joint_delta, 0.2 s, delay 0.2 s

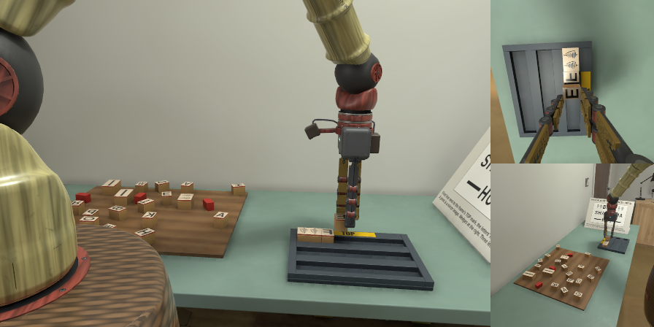R joints 55 30 29 80 0 42 50, 390 -519 76, -1 0 -100, 96 -26 -1, 33. Torso joints 231. Base. Camera -392 -195 386, 96 -14 -25, -14 -99 0

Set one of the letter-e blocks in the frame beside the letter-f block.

R500504502499499496500491 B500500500
